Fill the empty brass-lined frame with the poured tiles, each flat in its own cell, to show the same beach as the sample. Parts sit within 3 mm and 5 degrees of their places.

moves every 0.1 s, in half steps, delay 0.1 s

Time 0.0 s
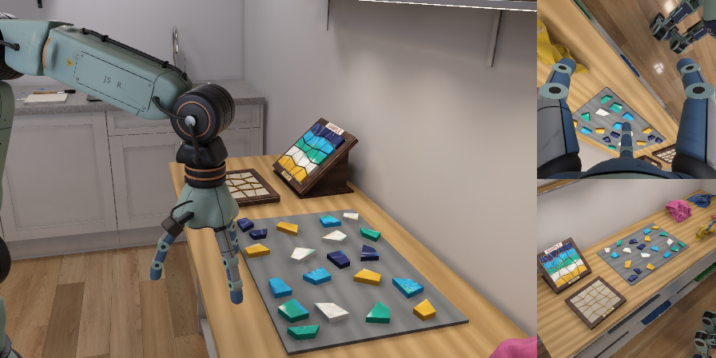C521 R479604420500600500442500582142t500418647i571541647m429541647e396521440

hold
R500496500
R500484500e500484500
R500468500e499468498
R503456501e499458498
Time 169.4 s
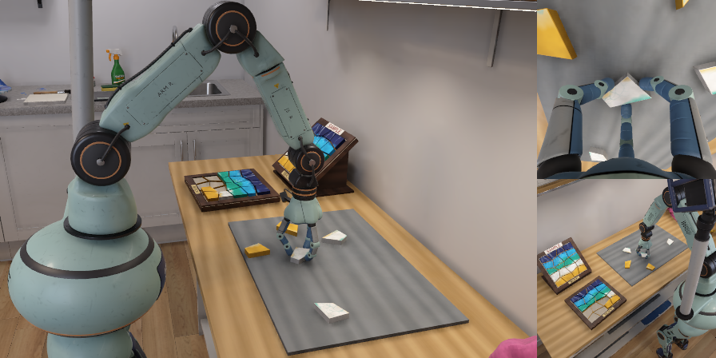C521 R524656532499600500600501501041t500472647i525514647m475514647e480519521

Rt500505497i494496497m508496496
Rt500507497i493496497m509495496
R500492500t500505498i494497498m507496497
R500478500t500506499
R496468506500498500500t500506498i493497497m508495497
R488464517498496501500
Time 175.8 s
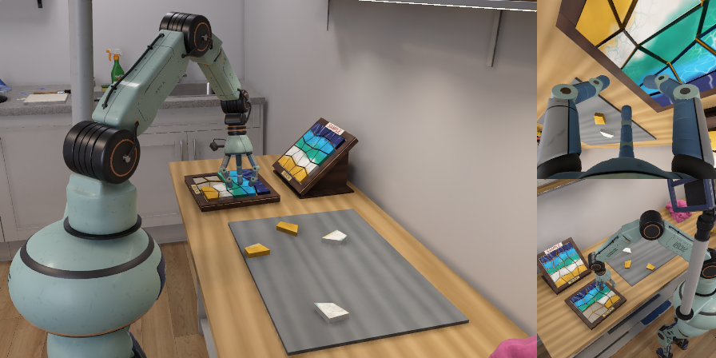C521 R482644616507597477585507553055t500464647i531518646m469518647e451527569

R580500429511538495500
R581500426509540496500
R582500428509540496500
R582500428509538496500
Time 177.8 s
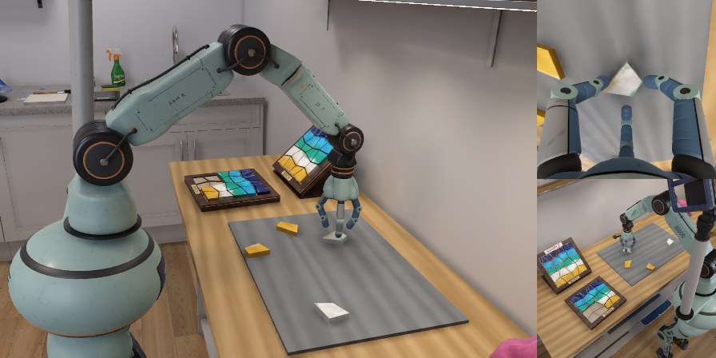C521 R549651554499600501582501442055t500464647i531518646m469518647e487531530

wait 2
R501510502
R500520504497500499500
R500524504
R501524502t500505500i496498500m505497500
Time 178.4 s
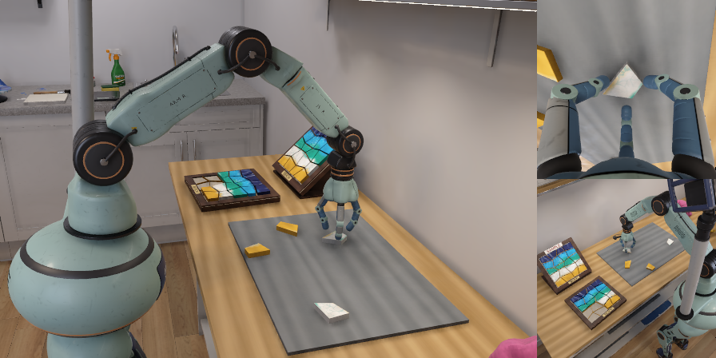C521 R549653554499600500582500443055t500464647i531518646m469518647e488533531

R500518500
R502510499t500505500i496498500m505497500
Rt500505500i496498500m504497500
Rt500501500i496498500m501500500
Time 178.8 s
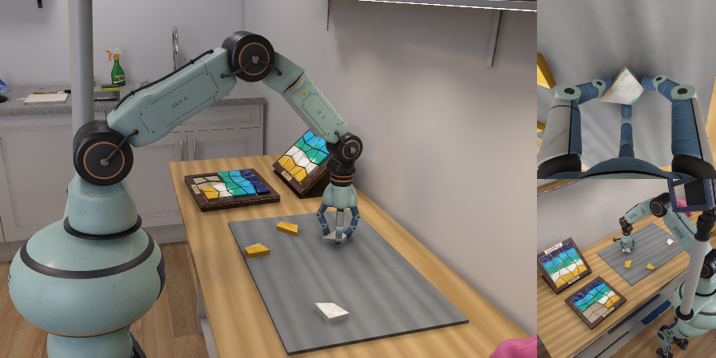C521 R550656554500600499582500442047t500469647i528516646m473516647e489535532

R500500500t500503499i497498499m504498498
Rt500506497i493496497m509495496
R500498500t500507497
R500486500i492496497
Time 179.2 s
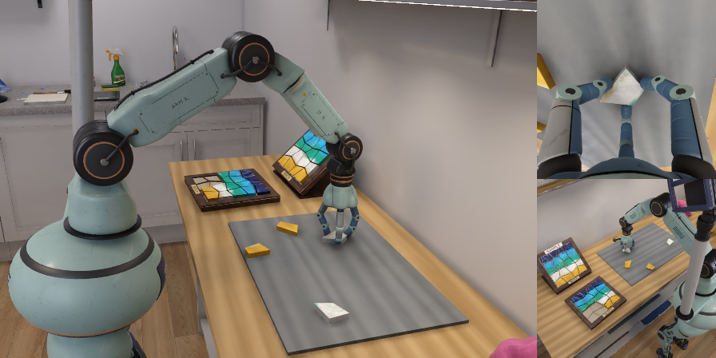C521 R550657554500600500582500443044t500470646i527515646m474515646e489535532

R498472501
R489464509500498500500
R476464520500494500500
R462466537501488497500
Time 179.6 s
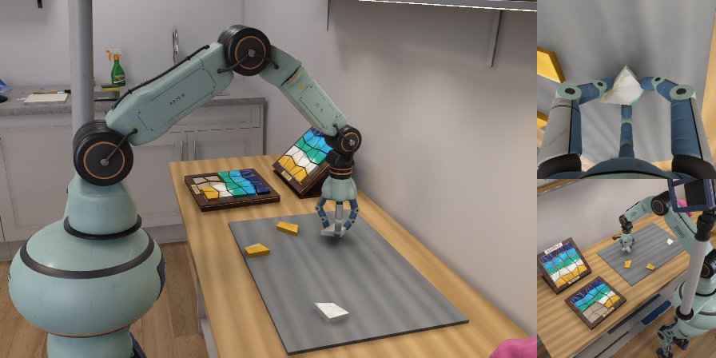C521 R548651556500600500582500443044t500470646i527515646m474515646e487532532

R446470551502484495500
R434476563502482495500
R427482571502480495500
R422490575502478495500
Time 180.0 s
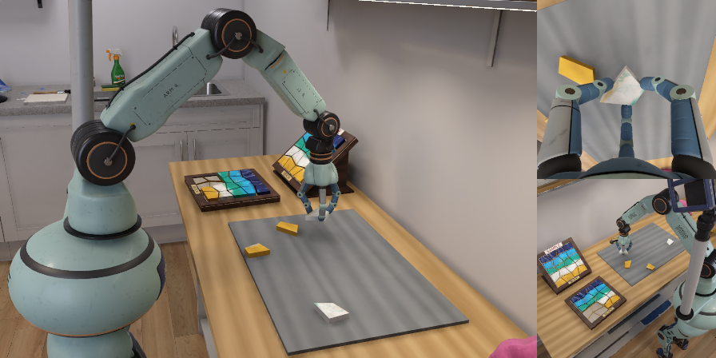C521 R536645568504600501589497454044t500471646i527515646m474515646e479523536

R422498575500478496500
R424500574499478494500
R424500574501478493500
R423500572502478495500
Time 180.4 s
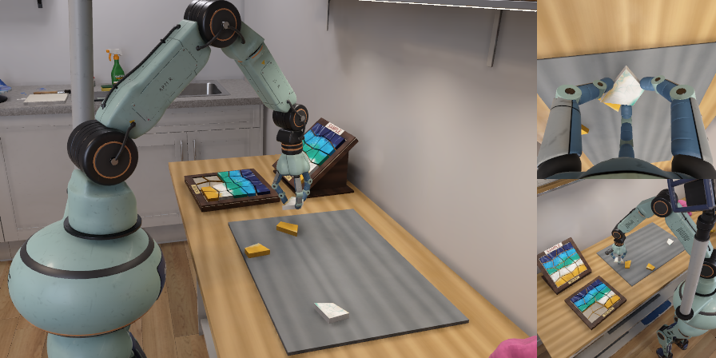C521 R520644584509600502595492470044t500471646i527515646m474515646e469518544

R423500572502478495500
R424500574501480493500
R422500575499478494500
R424500574499478494500
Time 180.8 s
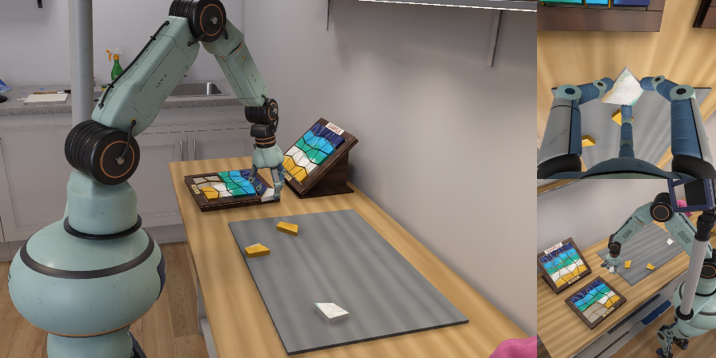C521 R503644601514599504598487486044t500470646i527515646m474515646e460516551

R424500574499478494500
R423500572499480494500
R423500572499480494500
R424500574499478494500
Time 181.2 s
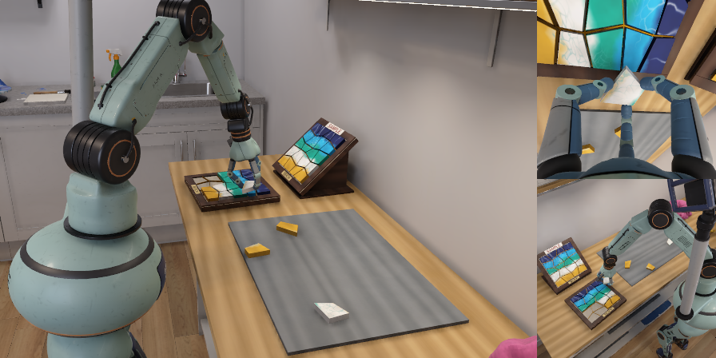C521 R486644618518598505598482502044t500470646i527515646m474515646e451517560

R423500572499478494500
R424500574499480494500
R425500571499480492500
R434500563499482494500
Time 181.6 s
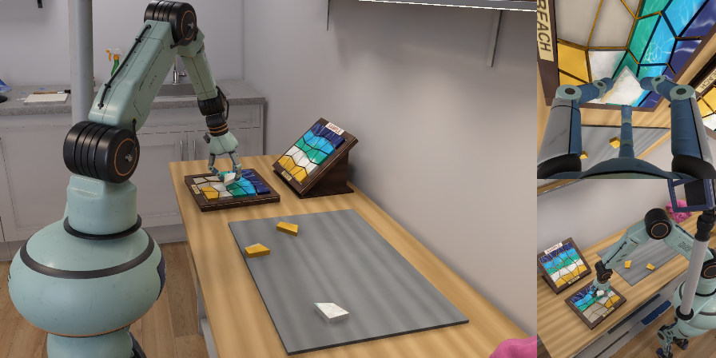C521 R470644634523597507596476518044t500470646i527515646m474515646e441521569

R442502552499484494500
R460506538498488496500
R472512526499492498500
R485508516
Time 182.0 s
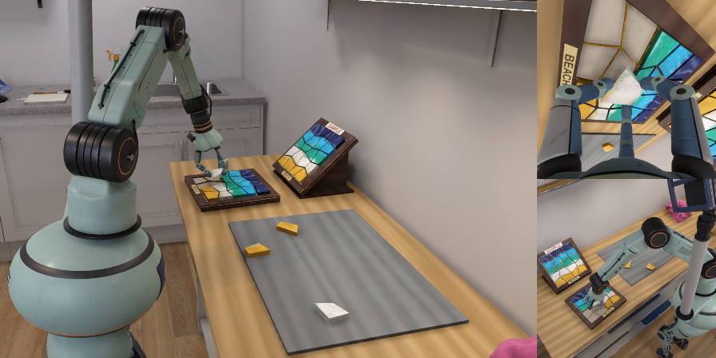C521 R459645645526596508592473528044t500470646i527515646m474515646e434525575

R496504506502498499500
hold
R500500500
hold
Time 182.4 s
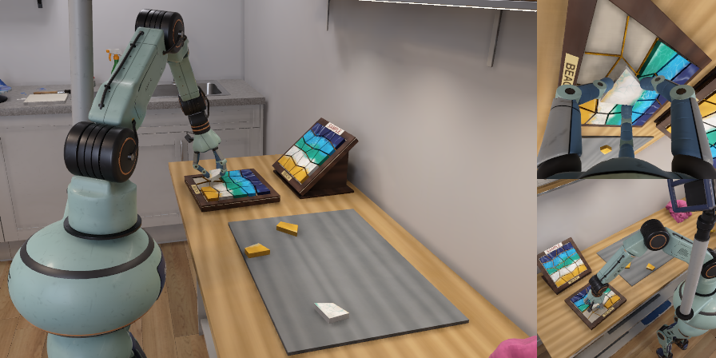C521 R458646646526596509591472530044t500470646i527515646m474515646e433526577

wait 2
R500506496505502502500
R499514494510502507500
R500520496507502506500
R501522497
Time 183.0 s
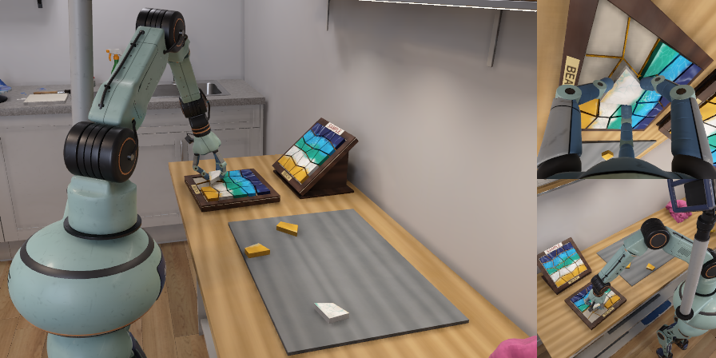C521 R458648646524596513592473527044t500470646i526515646m474515646e433526576

R500520500
R500514500t500504499i494497498m506496498
Rt500501500i498499500m502499500
R500502500t500499500i501501500m499501500
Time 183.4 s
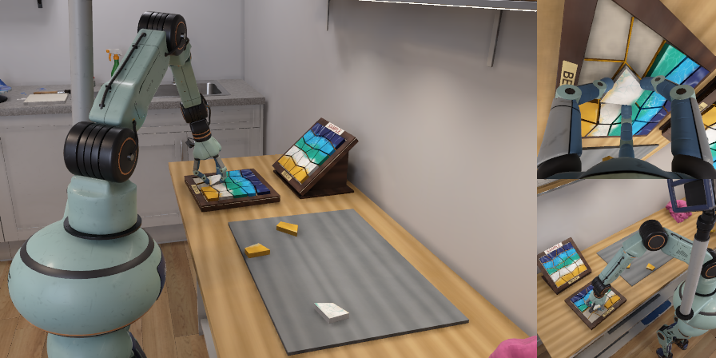C521 R458651645524596513593474527044t500470646i527515646m474515646e434528577

Rt500497500i503502500m497502500
Rt500496500i504502500m496502500
hold
Rt500497500m497501500
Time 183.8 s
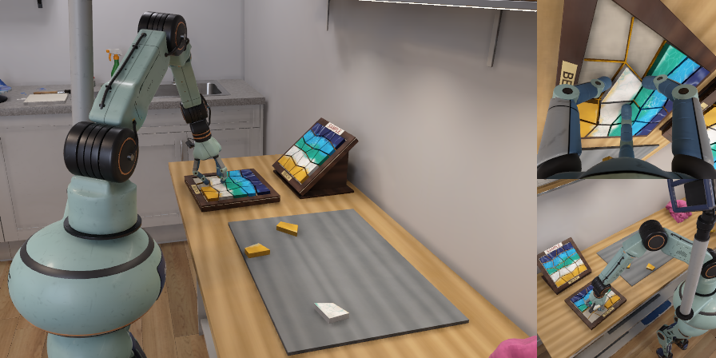C521 R458651646524596514593474527052t500466646i530517646m471517647e434528577

Rm498501500
hold
Rt500499500
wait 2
R499486498
R501472497i501501500
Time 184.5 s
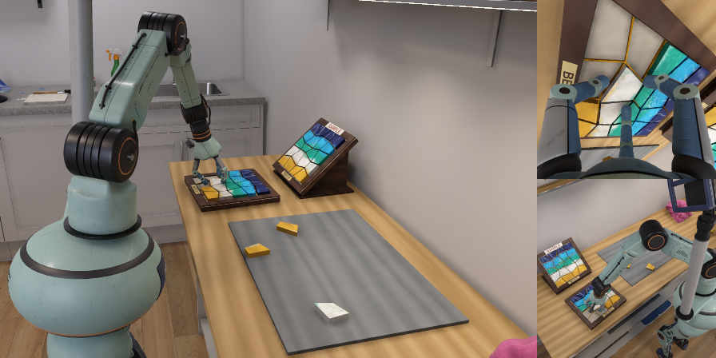C521 R458651645524596513593474527056t500464646i531517646m469518647e434528577

R506466489
R516468477500502500500t500501500i499500500m502499500
R527480457499502503500i499500500m501500500
R536494440499504503500
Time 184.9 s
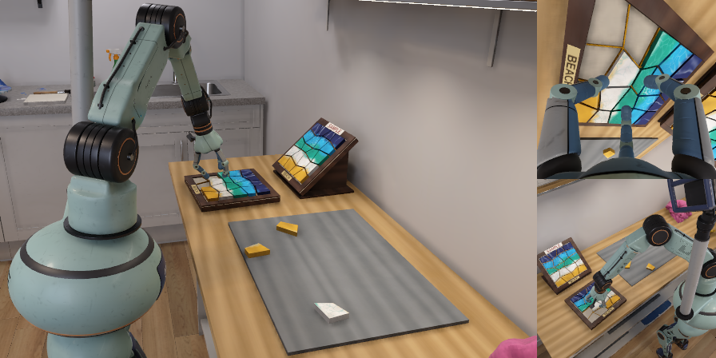C521 R460644642523596513593474526055t500464646i531518646m469517647e434523573

R546500427499506503500
R551500418498506505500
R552500411498504505500
R552500411498504505500
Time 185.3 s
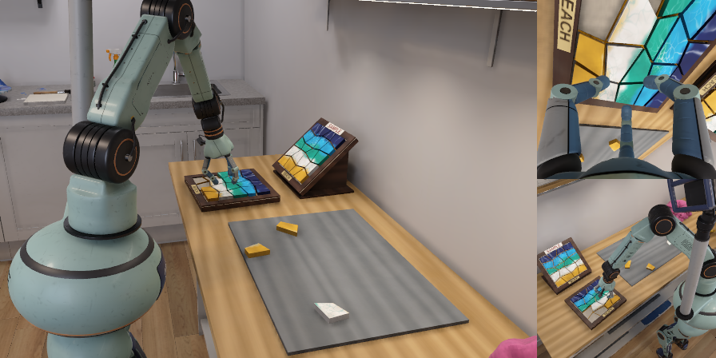C521 R470644625521597512595477523055t500465646i531518646m470518647e440517565

R551500413497506503500
R552500411497506503500
R549500410497506503500
R549500410497506503500
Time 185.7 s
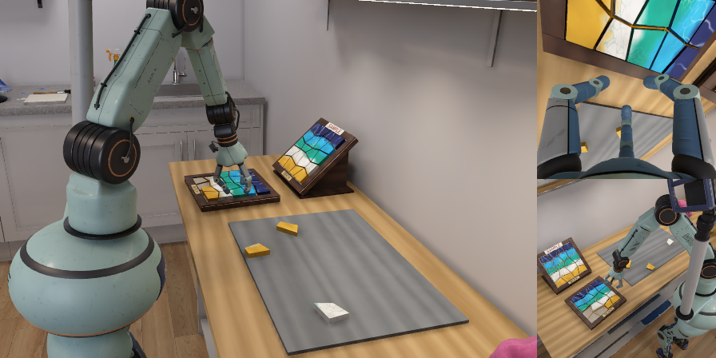C521 R480644605518598511596480520055t500465646i531518646m470518647e447511555

R547500411497506503500
R549500410498506505500
R547500411498506505500
R545500410497506503500
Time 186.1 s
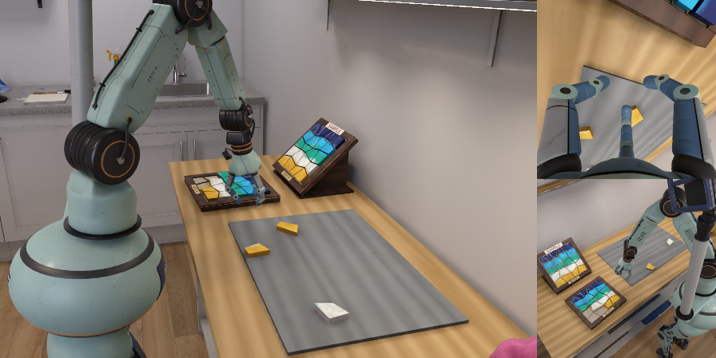C521 R491644585515598509597484516055t500465646i531518646m470518647e453508545

R544500408497506503500
R546500409497506503500
R545500410497506503500
R544500408497506503500
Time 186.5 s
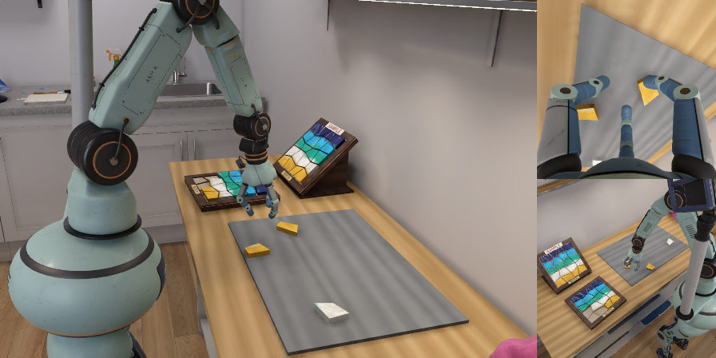C521 R500644564512599508599487511055t500465646i531518646m470518647e458506534

R543500406497506503500
R541500407497504503500
R541500407497504503500
R541500407497506503500
